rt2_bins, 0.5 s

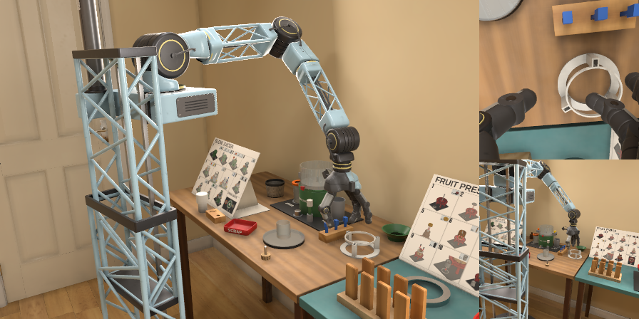R 486 -358 118, 0 1 -100, 93 -36 0, 62, tips 0 -41 175, 30 89 178, 0 44 178, -30 88 178. Camera -668 -1169 707, 64 73 -25, 74 -67 -5

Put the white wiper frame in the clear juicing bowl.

0 120 120 109 128 128 127 151 128 128 128 128 128 128 128 128 128 128 128 128
